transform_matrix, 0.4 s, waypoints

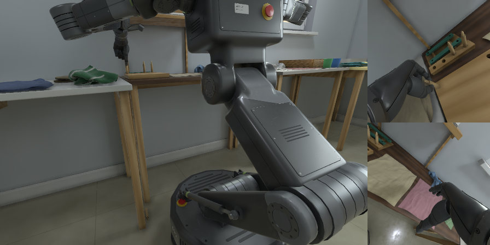R 399 -262 983, 0 0 -100, 100 0 0, 96, tips 15 -12 123, 21 106 124, 4 106 125, -13 107 122, -28 104 102. L 576 288 863, 1 0 -100, -100 1 -1, 1, tips 14 -36 124, 17 -58 125, 6 -45 63, -10 -43 56, -22 -42 51. Base. Camera -506 430 848, 86 -39 -32, -42 -91 -3
right matrix: 0.000 1.000 -0.001 0.399 1.000 0.000 0.000 -0.262 0.000 -0.001 -1.000 0.983; gripper: 0.096; thumb: 0.015 -0.012 0.123; index: 0.021 0.106 0.124; middle: 0.004 0.106 0.125; ring: -0.013 0.107 0.122; little: -0.028 0.104 0.102
left matrix: -0.013 -1.000 0.006 0.576 -1.000 0.013 -0.002 0.288 0.002 -0.006 -1.000 0.863; gripper: 0.001; thumb: 0.014 -0.036 0.124; index: 0.017 -0.058 0.125; middle: 0.006 -0.045 0.063; ring: -0.010 -0.043 0.056; little: -0.022 -0.042 0.051
base: 0.000 0.000 0.000

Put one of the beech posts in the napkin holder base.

right matrix: 0.000 1.000 -0.002 0.399 1.000 0.000 -0.001 -0.262 -0.001 -0.002 -1.000 0.983
left matrix: -0.012 -1.000 -0.001 0.574 -1.000 0.012 0.000 0.288 0.000 0.001 -1.000 0.853; gripper: 0.000; thumb: 0.020 -0.063 0.112; index: 0.021 -0.031 0.112; middle: 0.007 -0.045 0.063
